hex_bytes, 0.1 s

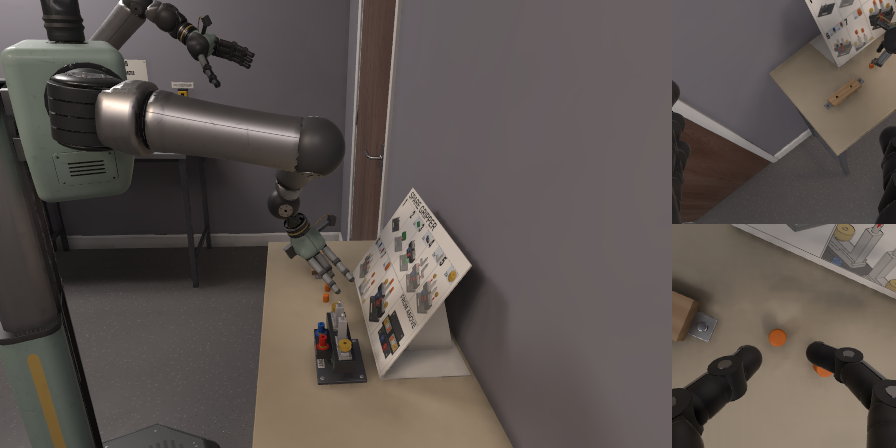R -12 591 1011, 41 89 20, 55 -6 -84, 29, tips 0 -24 144, 23 103 129, 0 23 146, -23 103 129. L -296 131 1354, 80 57 -20, -47 38 -80, 126, tips 0 76 145, 23 -74 147, 0 -74 147, -23 -74 147. Camera 657, 1 41 91, 100 -3 0

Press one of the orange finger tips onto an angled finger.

8007FD82E7F580F7F0C49800800800800800800800800800800800800800800800800800800000800800800800800800800800800800800800
